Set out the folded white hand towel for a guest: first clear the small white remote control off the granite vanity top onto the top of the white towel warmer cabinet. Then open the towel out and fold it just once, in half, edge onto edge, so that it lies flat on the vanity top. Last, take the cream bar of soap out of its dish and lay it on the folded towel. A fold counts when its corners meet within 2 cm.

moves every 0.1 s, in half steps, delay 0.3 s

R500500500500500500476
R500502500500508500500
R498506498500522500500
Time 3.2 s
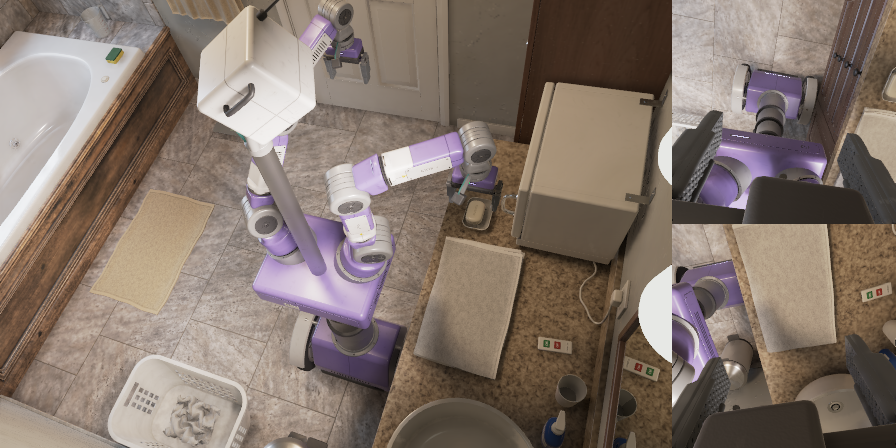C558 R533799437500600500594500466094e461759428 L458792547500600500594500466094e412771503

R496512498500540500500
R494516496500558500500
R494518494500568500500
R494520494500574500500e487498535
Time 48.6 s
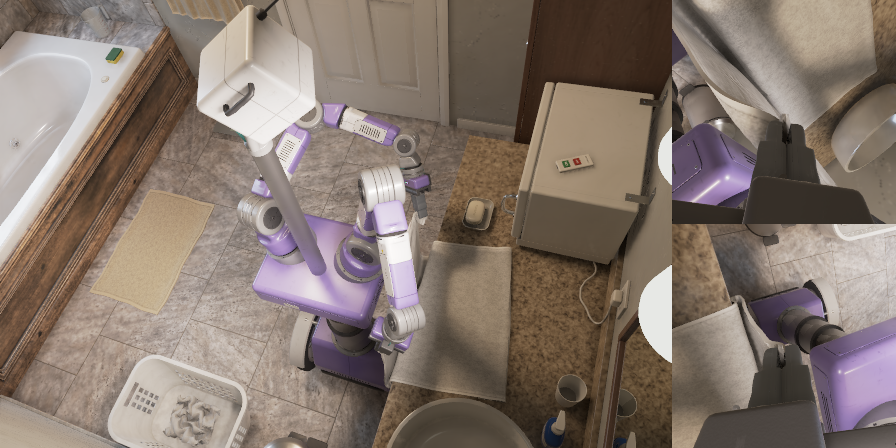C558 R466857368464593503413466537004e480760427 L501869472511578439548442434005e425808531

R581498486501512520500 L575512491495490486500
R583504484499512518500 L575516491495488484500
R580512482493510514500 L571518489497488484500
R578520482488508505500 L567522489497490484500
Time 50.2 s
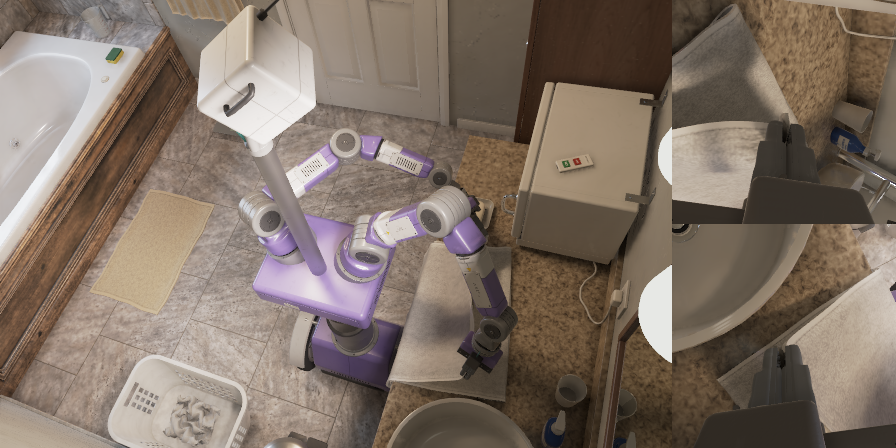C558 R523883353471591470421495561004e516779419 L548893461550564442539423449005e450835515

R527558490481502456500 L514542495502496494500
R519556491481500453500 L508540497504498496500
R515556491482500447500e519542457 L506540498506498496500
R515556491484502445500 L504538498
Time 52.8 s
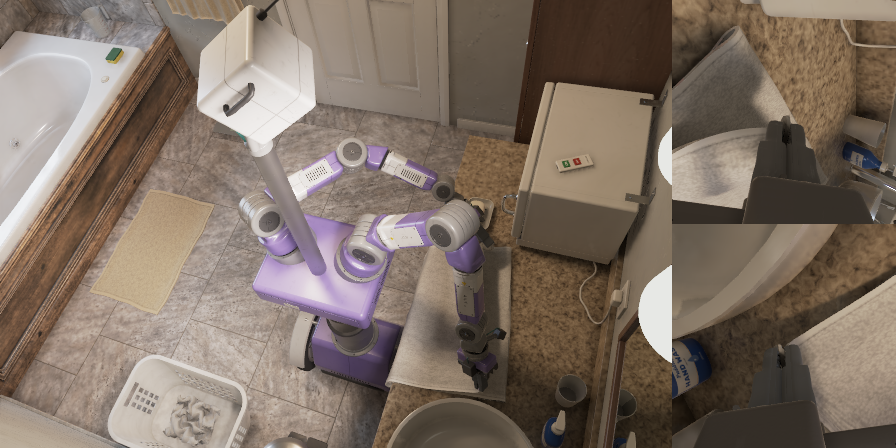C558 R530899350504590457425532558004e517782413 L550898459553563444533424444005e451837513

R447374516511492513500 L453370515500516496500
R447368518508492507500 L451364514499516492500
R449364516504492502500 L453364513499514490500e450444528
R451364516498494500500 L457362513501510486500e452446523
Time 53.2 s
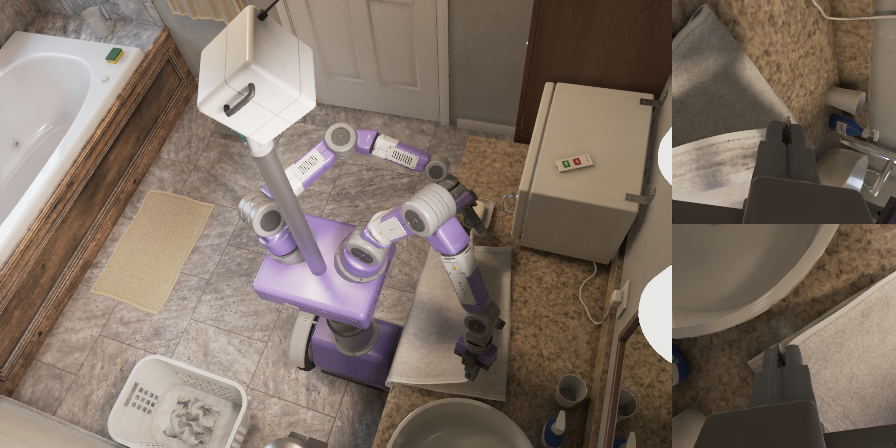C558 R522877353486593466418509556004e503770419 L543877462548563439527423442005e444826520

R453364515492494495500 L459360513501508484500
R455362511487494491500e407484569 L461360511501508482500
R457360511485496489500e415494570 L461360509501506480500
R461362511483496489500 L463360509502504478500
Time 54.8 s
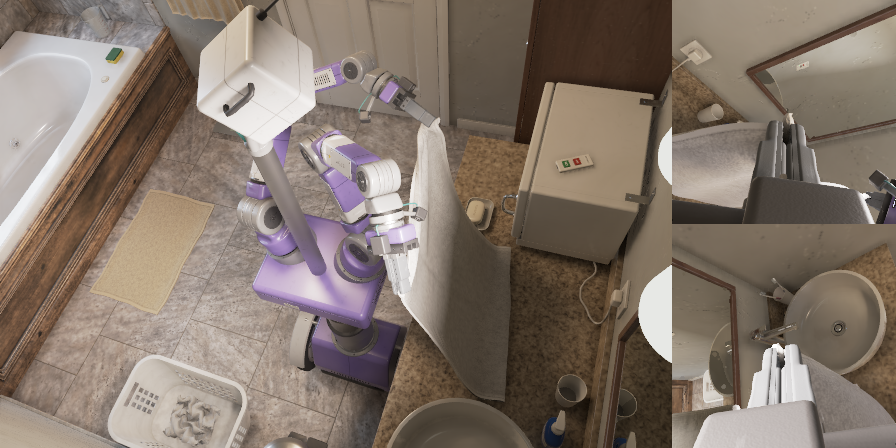C558 R488757364512557418420554526004e445764464 L512756470572522434472422444005e409785524

R490448501482500495500 L492450503495498488500
R494472502 L496472502497498492500
R498492500
hold
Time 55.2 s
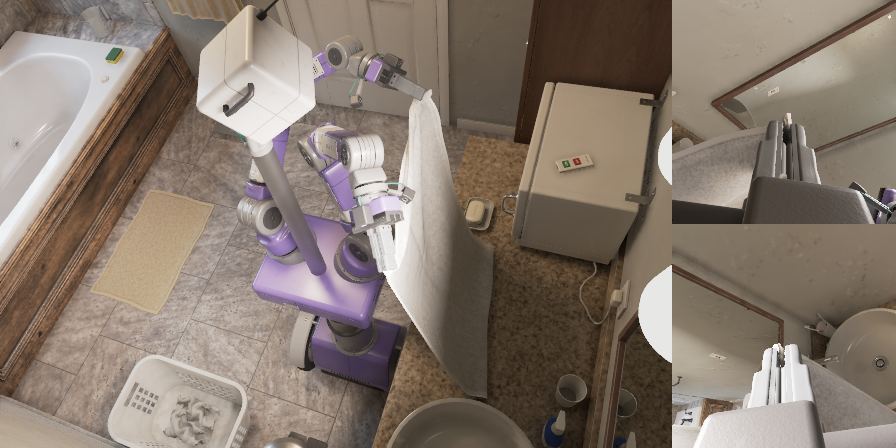C558 R483736365514537408424563513004e444765465 L508736471576506436462424447005e409782520

hold
hold
hold
hold
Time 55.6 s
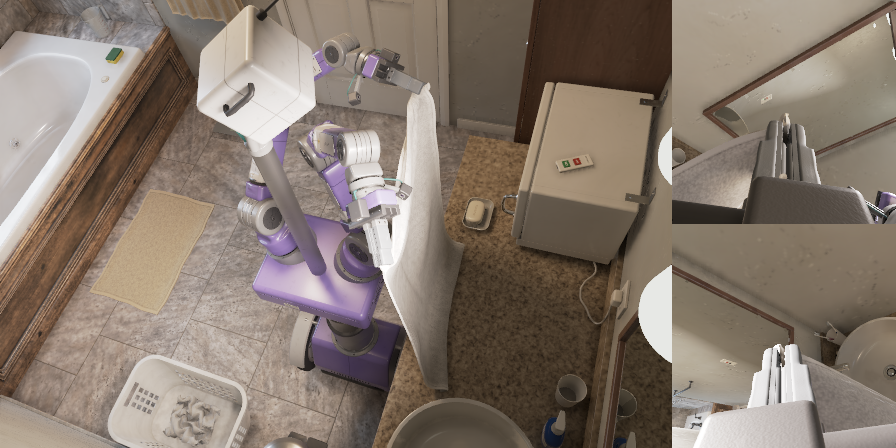C558 R483732365515533407424565511004e444765465 L508732471577503436460425448005e408781520

R500492500 L500492500
R500478500e504482502 L500478500e506482496
R500462498e504464502 L500462500e504466498
R500450498e502456498 L498450500e504454496
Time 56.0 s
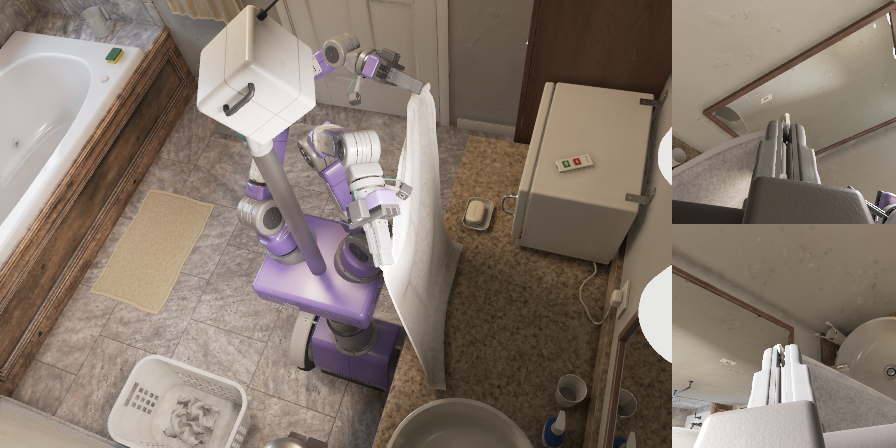C558 R483733365515533407424565511004e444765465 L508732471577503436460425448005e408781520

R500454500e500458498 L498454500e504456496
R500460500e500460502 L500458500e502460498
R500462500498500500500e498462502 L500460502e502462500
R500462500e498462502 L500462502e502462502
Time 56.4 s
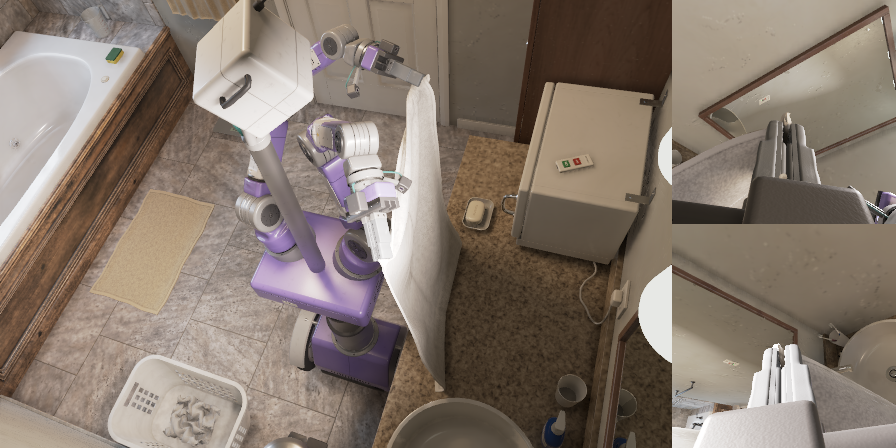C558 R483725365515533407424565511004e445758465 L508724471577503436460425448005e409774518

R500468500e498464506 L500470500e498464506
R500482500e495474510 L500484500e495476510
hold
hold
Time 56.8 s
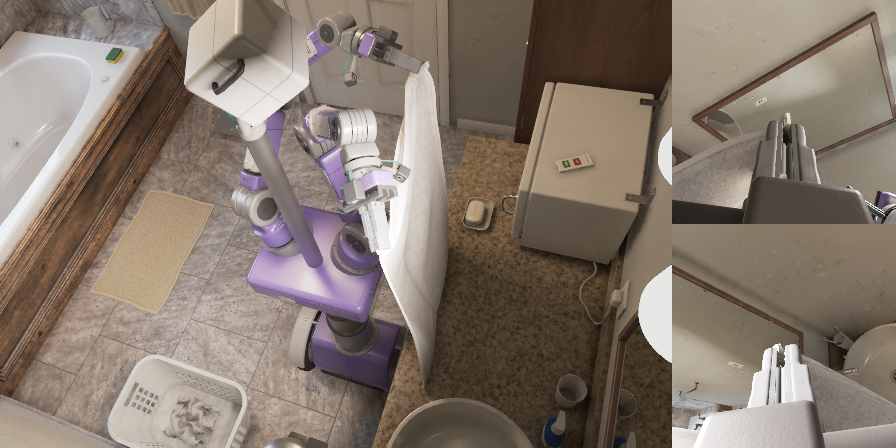C558 R483716365515533407424565511004e445750465 L508715471577503436460425448005e410766518

hold
hold
hold
hold
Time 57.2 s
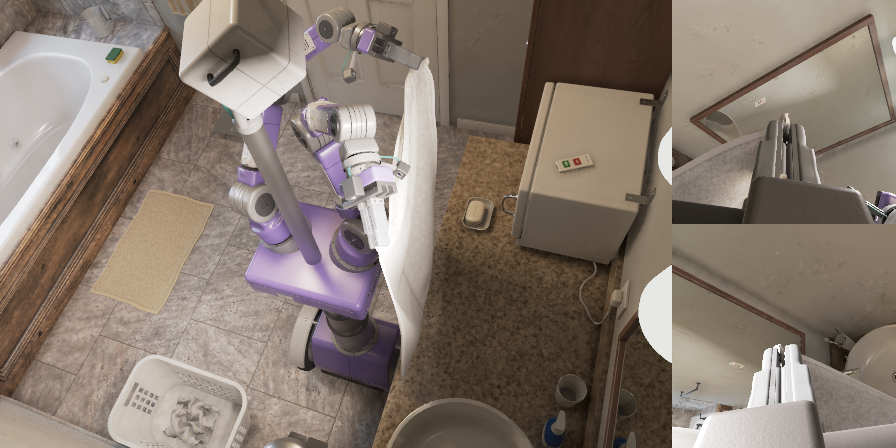C558 R483714366515533407424565511004e445747466 L508714471577503436460425448005e409763520

hold
hold
hold
hold
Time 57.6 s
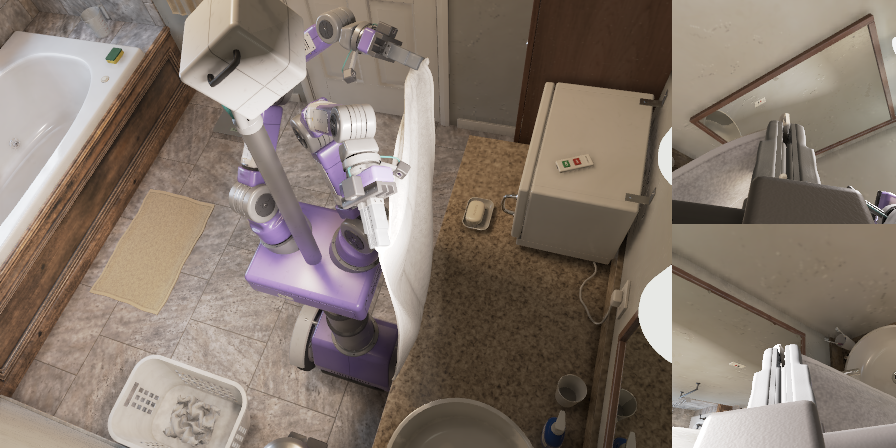C558 R483714365515533407424565511004e445747466 L508714471577503436460425448005e409763519

hold
hold
hold
hold
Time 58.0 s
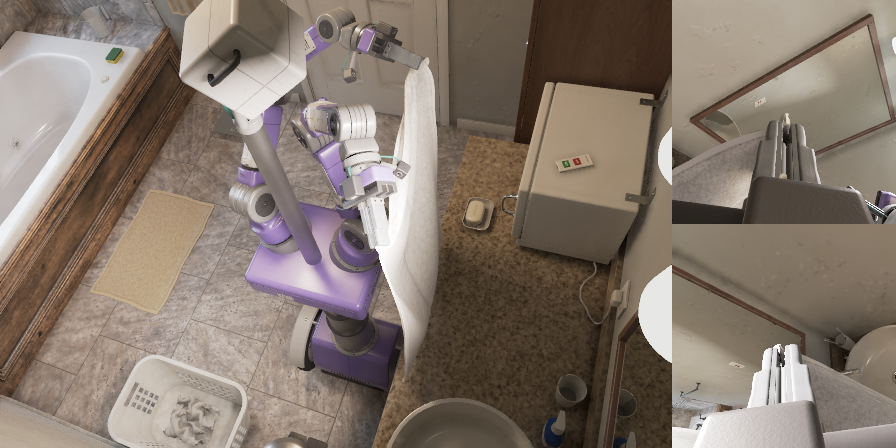C558 R483714365515533407424565511004e445746466 L508713471577503436460425448005e409763519

hold
hold
hold
hold
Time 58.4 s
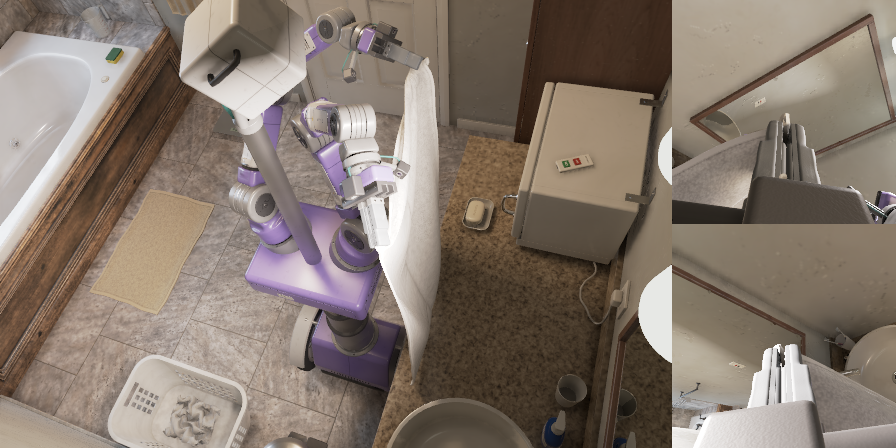C558 R483714365515533407424565511004e445746466 L508713471577503436460425448005e409763519

hold
hold
hold
hold
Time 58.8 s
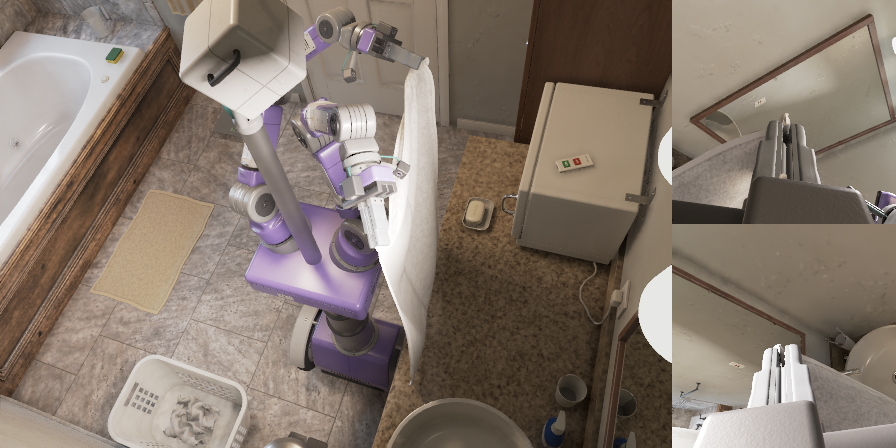C558 R483714365515533407424565511004e445746466 L508713471577503436460425448005e409763519

hold
hold
hold
hold
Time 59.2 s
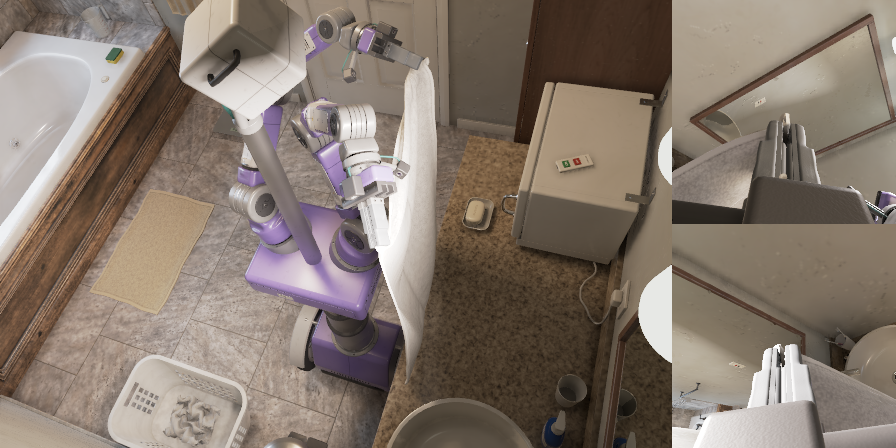C558 R483714365515533407424565511004e445746466 L508713471577503436460425448005e409763519

hold
hold
hold
hold
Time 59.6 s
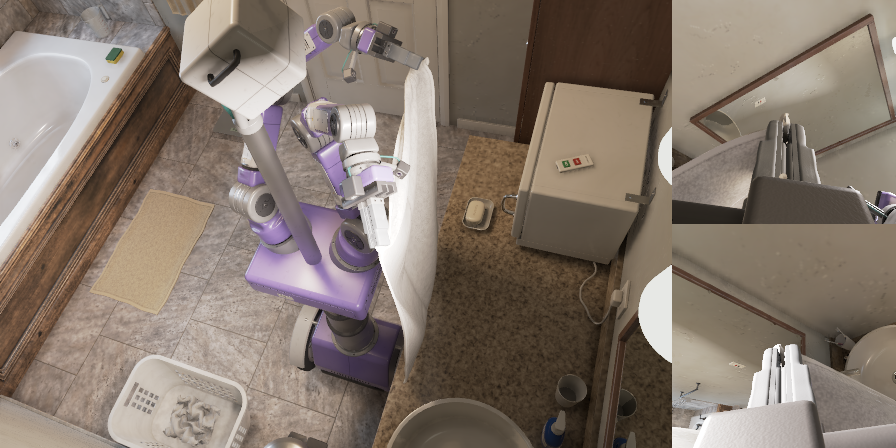C558 R483714365515533407424565511004e445746466 L508713471577503436460425448005e409763519

hold
hold
hold
hold
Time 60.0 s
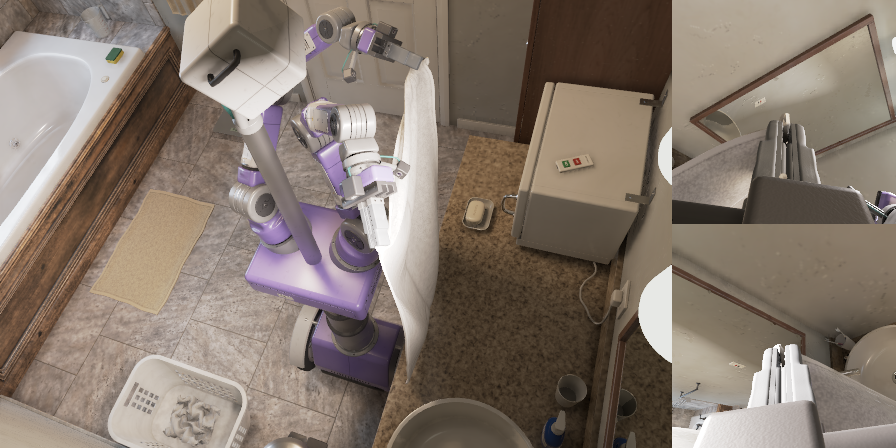C558 R483714365515533407424565511004e445746466 L508713471577503436460425448005e409763519

hold
hold
hold
hold
R533498482498494500500 L529498488496498494500
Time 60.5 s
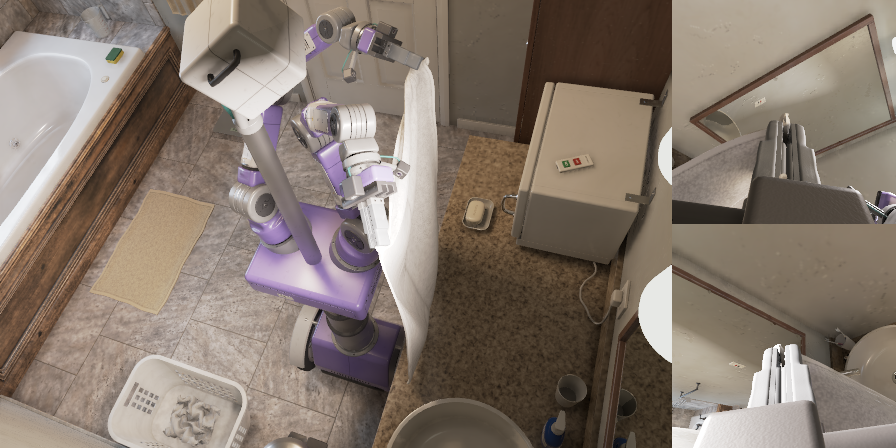C558 R483714365515533407424565511004e445746466 L508713471577503436460425448005e409763519

R577496464496488500500 L566498475489492489500
R630498447492478501500 L620498457479486484500
R665500440488472503500 L656500445473480480500
R673500441486470501500 L663500444472480478500
